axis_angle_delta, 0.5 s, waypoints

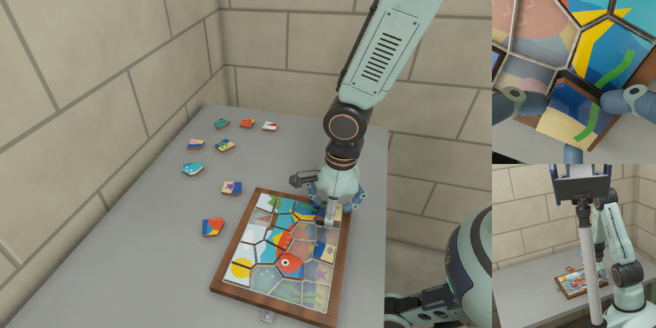R 316 -32 36, 0 0 -100, -1 -100 0, 50, tips 0 -33 137, 29 16 138, -28 16 137. Base. Camera 315 467 580, 29 -71 -64, -94 -33 -5

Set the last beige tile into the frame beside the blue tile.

position: 0.1 0.0 -0.8; rotation: 0.22 -0.41 0.88 0.1; gripper: 3.5; thumb: 0.0 0.6 -0.3; index: -0.9 -0.5 -0.3; middle: 0.9 -0.3 -0.3
base: 0.0 0.0 0.0
